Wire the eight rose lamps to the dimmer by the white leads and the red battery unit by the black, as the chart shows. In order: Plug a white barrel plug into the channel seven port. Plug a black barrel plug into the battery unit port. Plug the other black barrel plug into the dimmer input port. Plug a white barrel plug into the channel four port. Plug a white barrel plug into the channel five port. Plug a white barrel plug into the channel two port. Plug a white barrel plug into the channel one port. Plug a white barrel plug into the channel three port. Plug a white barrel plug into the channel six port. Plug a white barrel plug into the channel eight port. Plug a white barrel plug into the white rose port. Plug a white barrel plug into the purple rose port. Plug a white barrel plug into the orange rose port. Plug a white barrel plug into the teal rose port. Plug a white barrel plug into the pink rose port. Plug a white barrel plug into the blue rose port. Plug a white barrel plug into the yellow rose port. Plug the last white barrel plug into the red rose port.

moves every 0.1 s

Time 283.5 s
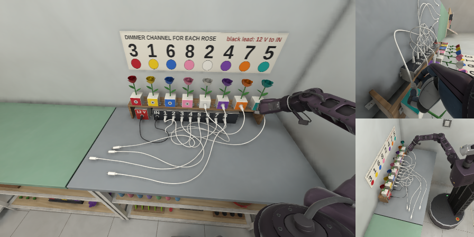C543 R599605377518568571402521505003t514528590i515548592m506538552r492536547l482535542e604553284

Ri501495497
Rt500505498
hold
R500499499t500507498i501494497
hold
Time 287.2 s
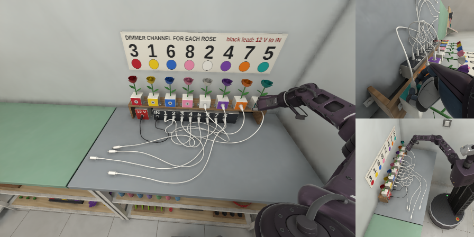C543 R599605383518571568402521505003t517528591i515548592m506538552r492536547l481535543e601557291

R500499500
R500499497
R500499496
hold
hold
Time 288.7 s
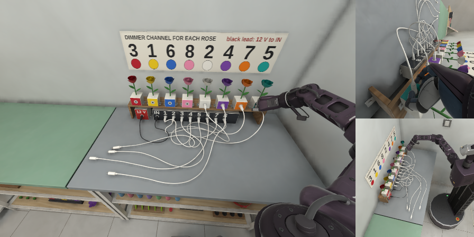C543 R599605381519571568402521506011t515523590i514557591m506536560r492535551l482533547e601556288

Rt499500500m499500503r500500502l500500501
Rr500500502
R498498498l500500501
R496493491r500500502l500500501
R493487482
R488484470l500500501
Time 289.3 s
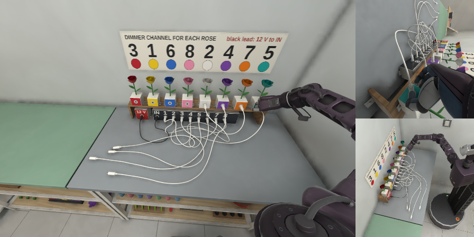C543 R598603378519570568402521506011t514523591i515556592m505536562r492534554l482533549e603553284

R483486462r500500501
R474493462500499500500e510478467
R464499467l501499501e506483475
R457506477500499501500e502489488
R453510485e499492499
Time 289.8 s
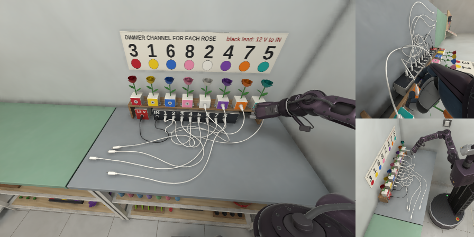C543 R584600363519570569402521505011t514523591i515556592m505536562r492534555l482533550e607543271

R450513490
R450514493
R449514494501499500500
R452513494
R468508496
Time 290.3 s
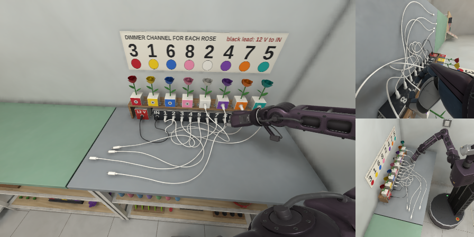C543 R561607359518570569402521505011t514523591i515556592m505536562r492534555l482533550e605540278

R486503498
hold
hold
hold
B500503500
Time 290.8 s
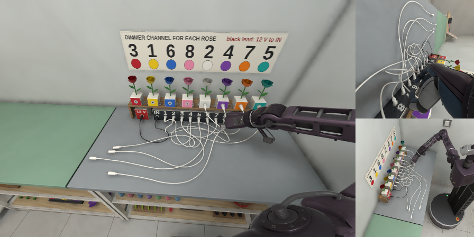C543 R557608358518569570402521505011t514523591i515556592m505536562r492534555l482533550e605541279

B502513500
B504527500
B505539500
B506549501
B507556501
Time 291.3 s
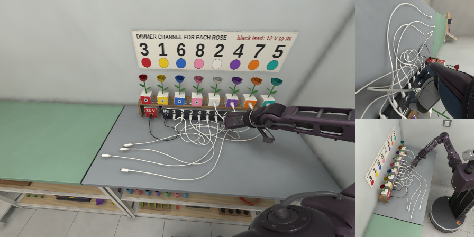C543 R557608358518569570402521505011t514523591i515556592m505536562r492534555l482533550e604541279

B507560501
B507559500
B507556500
B507549500
B505539501
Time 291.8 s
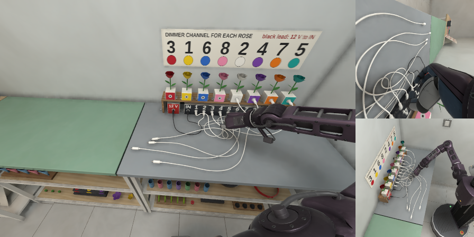C543 R558608358518569570402521505011t514523591i515556592m505536562r492534555l482533550e605541280

B503526501
B501512500
hold
hold
hold
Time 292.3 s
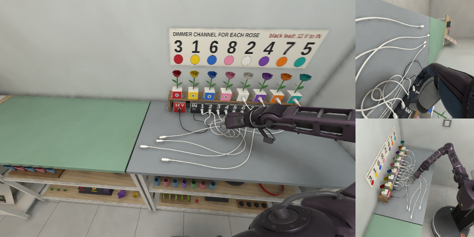C543 R557608358518570570402521505011t514523591i515556592m505536562r492534555l482533550e604541279

hold
R481504513
R467511527
R459515536
R459514536
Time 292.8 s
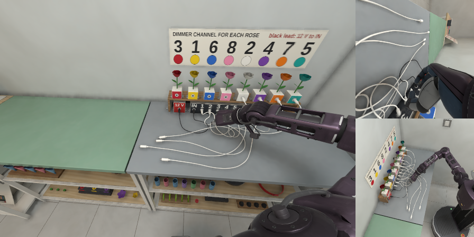C543 R550611365518570570402521504011t514523591i515556592m505536562r492534555l482533550e602556288

R459513535501500500500
R460513536
R462514538
R465515540501500499500e457532531
R471516540502500499500e458522528
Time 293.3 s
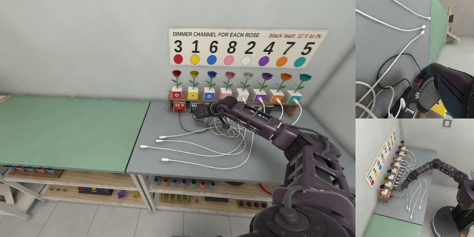C543 R529619386518569570402521505011t514523591i515556592m505536562r492534555l482533550e584580304

R476515538
R482513532
R488510524
R494505513
hold
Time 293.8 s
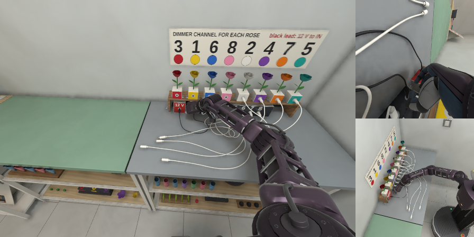C543 R522625401518569570402521505011t514523591i515556592m505536562r492534555l482533550e569585313

R499499500
hold
hold
R501502502
R502505505
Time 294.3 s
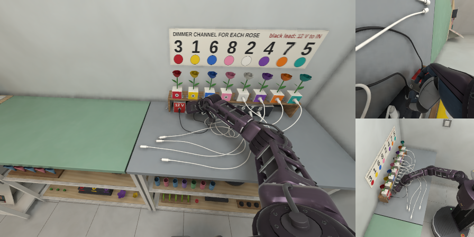C543 R522626402518568571402521505011t514523591i515556592m505536562r492534555l482533550e568585313

R502507507500501500500
R502507507
R502507507
R502506506
R502504503
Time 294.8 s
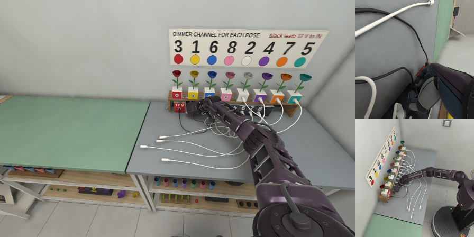C543 R523629405519568570402521506011t514523591i515556592m505536562r492534555l482533550e564586315

hold
hold
R499499499
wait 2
Rt500505500i500495500
hold
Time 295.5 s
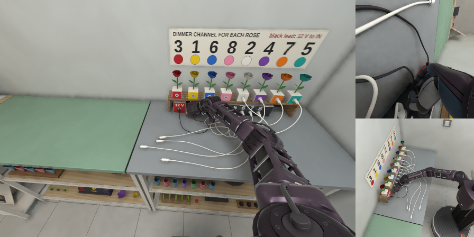C543 R523630406519568571402521506011t514523591i515556592m505536562r492534555l482533550e563587315

Ri500495500
R500499499i501494500
Rt500497500i501494500
Ri501494500
Rt501503498i501496497
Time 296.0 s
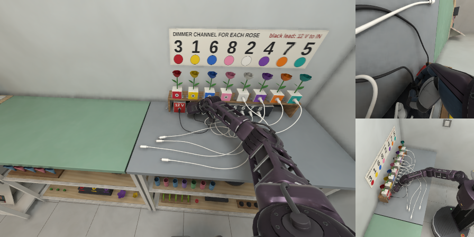C543 R524630406519568571402521506004t514525591i515549593m505536562r492534555l482533550e563587315

Rt501513493i502489491m500500498r500500498l500500498
Rt502517491i503486489m501500497
Rr500500498l501500498
Rt502516492i502484490m500500497r500500498l501500498
Rt502512495i502488493m500500497r500500498
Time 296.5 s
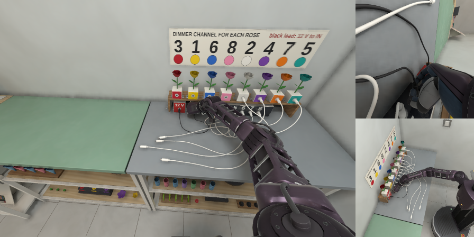C543 R524630406519568570402521506002t514527590i516547591m506536559r492534553l483533548e563587315

Rt502510496i502490494r500500498l500500498
Rm500500497r500500498l500500498
R500498500r500500498
R500498501
R500498503t502511495i503489493m500501498r500500498l500501498
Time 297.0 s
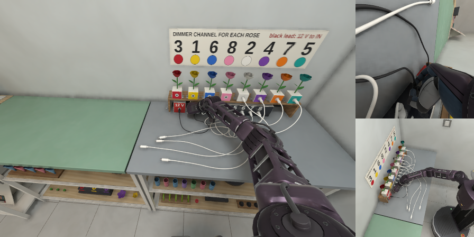C543 R524630406519568570402521505002t515527590i515547592m505536555r492534550l483533545e563587315

R500498504t502514493i503487491
R501498505t502516492i504485490r500501498
R501498505t501518490i504483487m500501499l500501499
R501498505t501520489i504481486
R501498505t501521487i505480484r499501499
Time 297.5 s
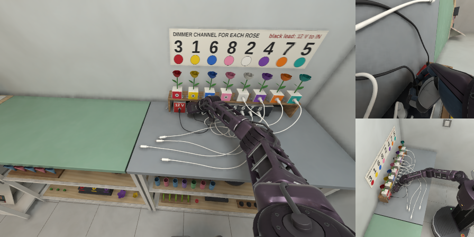C543 R524630407519569570402521505002t516528589i516547591m505538553r492535548l482534543e562586317

Rl500501499
hold
Rt501520489r500501499
hold
R499497499
